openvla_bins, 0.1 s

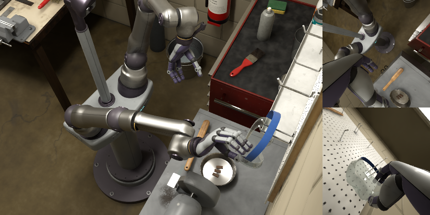R 246 131 1105, 80 41 -45, -1 -73 -69, 40, tips 16 22 136, 25 76 138, 5 80 138, -15 82 134. L 114 -128 1519, 40 89 22, 65 -10 -76, 91, tips 16 2 137, 27 -105 138, 6 -106 138, -17 -105 134. Camera 2432, -7 -54 -84

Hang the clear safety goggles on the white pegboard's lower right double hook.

131 131 129 127 130 126 60 128 128 128 128 128 128 128 128 128 128 128 128 128 128 128 128 128 128 221 128 128 128 128 128 128 128 128 128 128 128 128
